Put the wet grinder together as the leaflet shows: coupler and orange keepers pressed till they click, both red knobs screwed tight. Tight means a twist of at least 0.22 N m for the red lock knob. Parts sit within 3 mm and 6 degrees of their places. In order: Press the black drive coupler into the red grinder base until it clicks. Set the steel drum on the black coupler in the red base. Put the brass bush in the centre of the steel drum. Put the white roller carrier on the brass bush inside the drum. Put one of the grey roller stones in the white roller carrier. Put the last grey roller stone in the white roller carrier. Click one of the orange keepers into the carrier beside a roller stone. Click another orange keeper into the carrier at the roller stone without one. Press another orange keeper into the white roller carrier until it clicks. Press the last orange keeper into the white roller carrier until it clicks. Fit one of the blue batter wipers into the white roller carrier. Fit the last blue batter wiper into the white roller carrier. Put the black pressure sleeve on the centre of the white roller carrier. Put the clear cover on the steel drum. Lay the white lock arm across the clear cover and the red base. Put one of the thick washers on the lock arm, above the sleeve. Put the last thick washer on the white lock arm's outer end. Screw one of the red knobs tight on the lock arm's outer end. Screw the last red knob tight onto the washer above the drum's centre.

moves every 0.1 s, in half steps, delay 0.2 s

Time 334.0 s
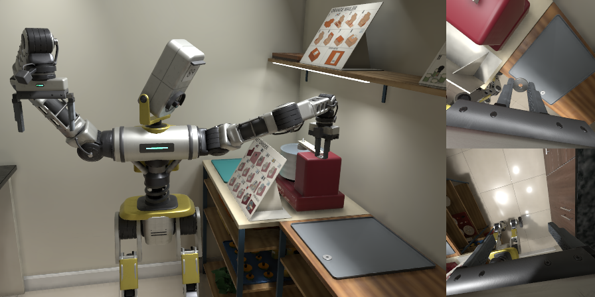C516 R389559497500600500402500480110e354534553 L596612630500600500565500424029e552561574

R501496508 L500500511 B450498549
B447498552
L498500501 B452498548
B463498537
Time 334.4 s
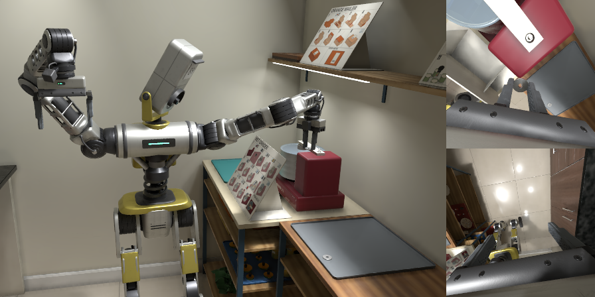C516 R399558511500600500406500467110e357534561 L587612670500600499574500433029e551561608

B478499522
L503498493
R499502494 L503500491
L503500493
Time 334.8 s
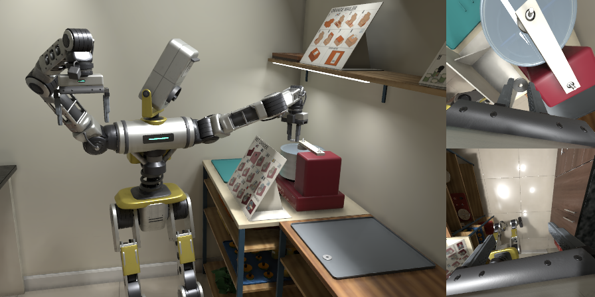C516 R404558519500600500408500460110e358534566 L579612693500600499579499439029e548561628

hold
hold
hold
hold
